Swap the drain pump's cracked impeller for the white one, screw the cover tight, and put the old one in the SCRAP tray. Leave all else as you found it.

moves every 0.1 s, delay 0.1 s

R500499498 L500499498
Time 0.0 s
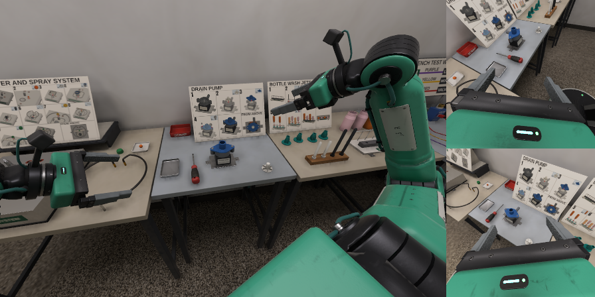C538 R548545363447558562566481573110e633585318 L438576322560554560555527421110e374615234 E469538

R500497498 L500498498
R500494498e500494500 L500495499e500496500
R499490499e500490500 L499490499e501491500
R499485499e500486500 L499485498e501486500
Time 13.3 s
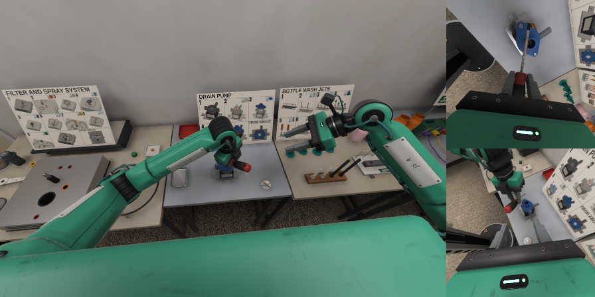C553 R556604334428568513518500598054e649604260 L516640339521598507554483582026e422620301 E495553

L541469496486478492500
L539471495486479493500
L529478496490485495500
L516487497494491497500
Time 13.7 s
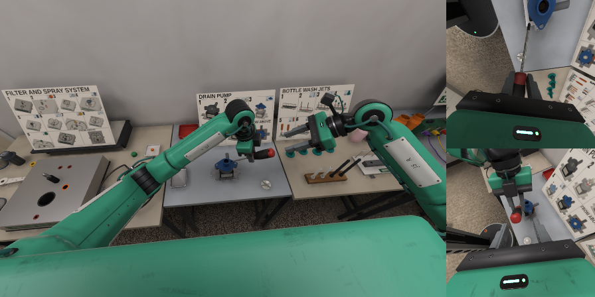C553 R556604334428568513518500598054e649604260 L534627337531595495524497597026e439617305 E495553

L505494498
L500497499500498499500
hold
L500499499500500500500
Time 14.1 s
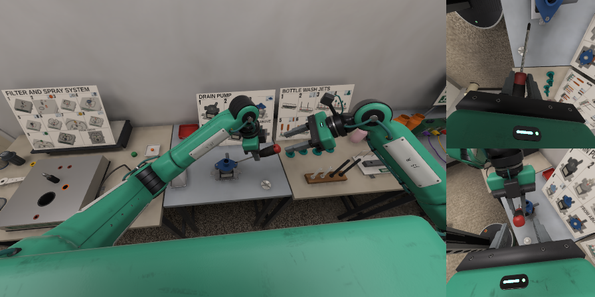C553 R556604334428568513518500598054e649604260 L536625337534594494517500598026e444617305 E495553

hold
hold
R495505498500502499500
R490511497499504498491
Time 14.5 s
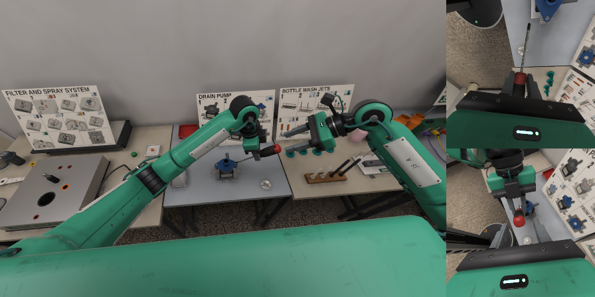C553 R556604334428568514519500598054e649604260 L537625337533594494518500598026e444617305 E495553

R486515497499504498500
R483517499500504498500
R482518501500503499500
R482518502
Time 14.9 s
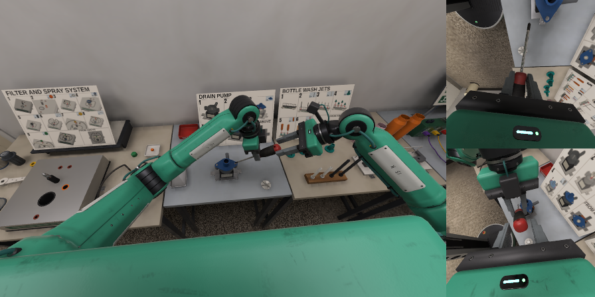C553 R550612334431570517524500597045e647607261 L537625338533594494518500598026e444617305 E495553

R482517502
R483516502
R487511502
R492506500
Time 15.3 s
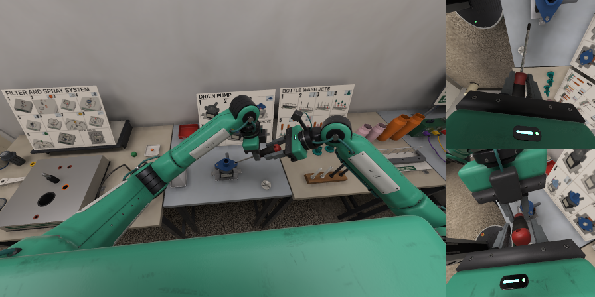C553 R543619335431570517525500597045e642613263 L537625337533594494518500598026e444617305 E495553

R496502499
hold
hold
R500499499500500499460
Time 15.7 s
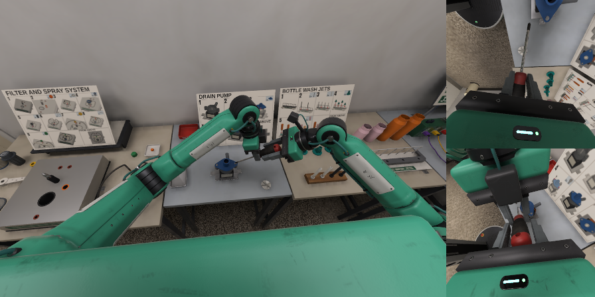C553 R541621335431570518525500597045e640615264 L537625337533594494518500598026e444617305 E495553

R499499499500500499460
R499499499500500500465
hold
hold
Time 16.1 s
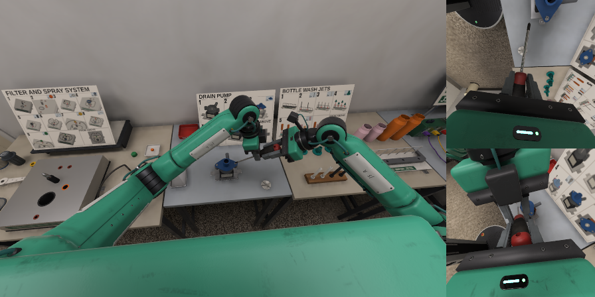C553 R541621335431571517525501597034e640614264 L537625338533594494518500598026e444617305 E495553

hold
L499499498500500500529
hold
hold
hold
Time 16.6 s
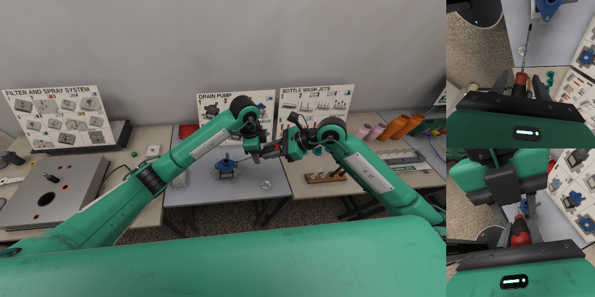C553 R542621335431571517525500597033e640614264 L537625337533594494518500598055e444617305 E495553

hold
hold
L497495499
L494488500
L491480500
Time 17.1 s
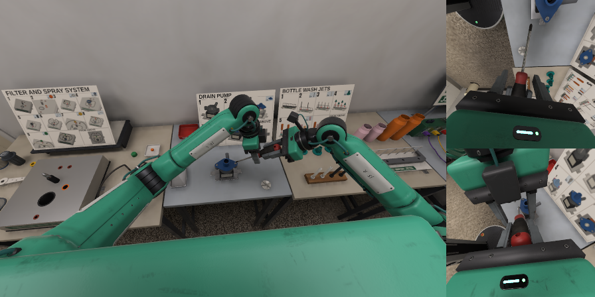C553 R541621335431571517525500597033e640614264 L536624337533594494518500598055e444617306 E495553

L489473500501502500500e490482513
L483477499506508498500e476481514
L474490497513518495500e462493503
L469502494519525493500
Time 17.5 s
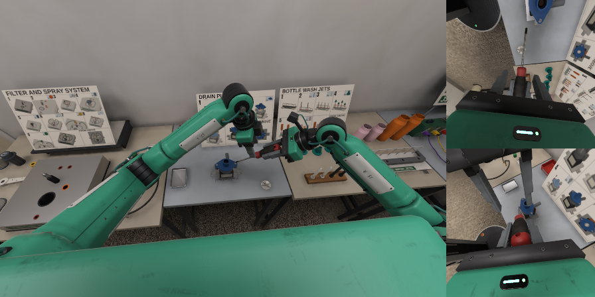C553 R541621335431571517525500597033e640614264 L530615338535594497527493596055e438611310 E495553

L469507492521527493500
R494498500493508500500 L471511492522527494500
R487498503479523499500e480512524 L472511493523526496500
R477498507469533497500e467517541 L472511494524525497500
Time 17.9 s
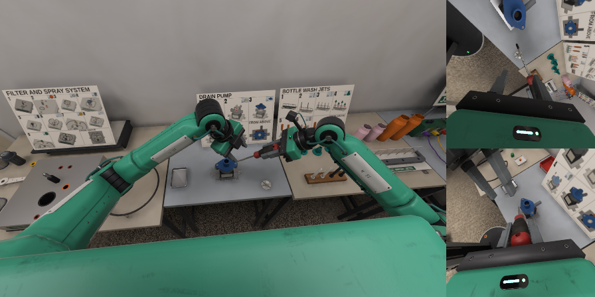C553 R540621336433572518534509594033e639615266 L517619335545589511560461570055e417614305 E495553

R469498510467537494500e455516554 L471512494525525498500
R465496511469540491500e446513558 L470511493525525499500
R464495511471542490500e446503557 L470510492526524500500
R464495510474543490500e461481559 L471510492527523501500e457500465
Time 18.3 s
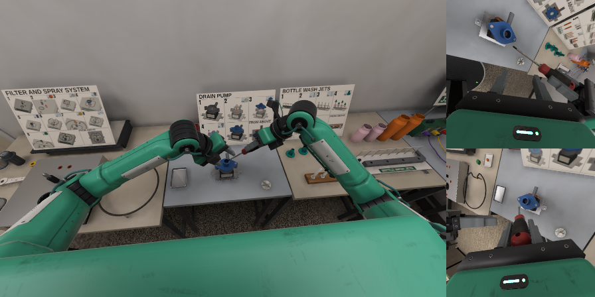C553 R527620341451586513580538546033e621622286 L505624333553581525577441524055e396614294 E495553

R465495509477544489500e473462561 L471511492528522503500
R467494510479545489500e474453559 L472511492528521504500
R467494511482546489500e470449554 L472510493528520505500
R467497511485548487500e466445549 L471510493529519506500
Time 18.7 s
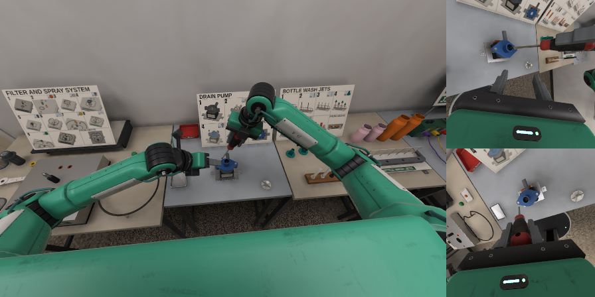C553 R512618346475597507593526473033e607608313 L492629330560570538580447472055e377612278 E495553

R467501510488548486500e463445542 L471510493530518507500
R472508508492548489500e467449532 L471510492530518508500
R481518506495549492500e476476516 L472510492530516509500
R491520503497541496500e482501504 L477507493526513508500
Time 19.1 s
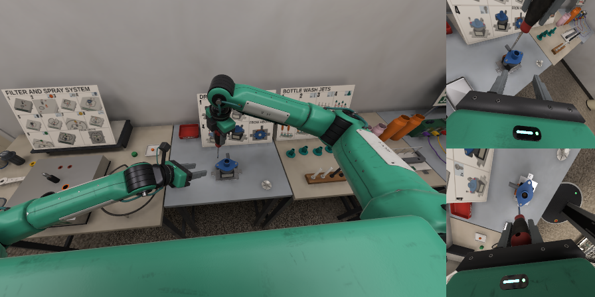C553 R499621351497600501552502415033e592585331 L480634327565557550571479433055e362603262 E495553

R498515500499527499500 L487504495517508505500e490496476
R502507499500514500500 L494502498509504503500e497503485
R502502499500505500500
hold
